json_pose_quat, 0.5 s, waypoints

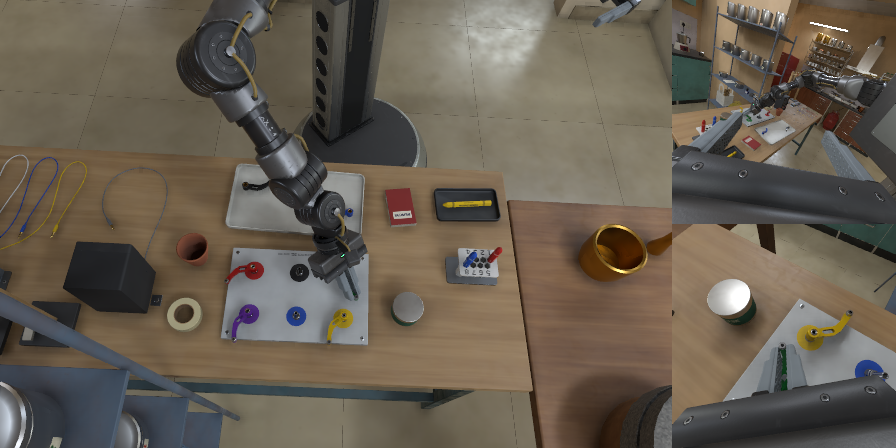R 597 -542 40, 61 -3 -79, 11 -99 13, 9. L 464 67 392, -9 -99 -7, -99 8 13, 110. Camera 802 -781 987, -33 29 -90, 59 81 4
{"right": {"position": [0.597, -0.542, 0.040], "rotation": [0.043, 0.943, 0.074, 0.321], "gripper": 0.009}, "left": {"position": [0.464, 0.067, 0.392], "rotation": [0.532, 0.530, -0.504, 0.426], "gripper": 0.110}}

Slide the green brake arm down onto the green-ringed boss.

{"right": {"position": [0.596, -0.541, 0.039], "rotation": [0.043, 0.943, 0.074, 0.323], "gripper": 0.027}, "left": {"position": [0.465, 0.067, 0.392]}}
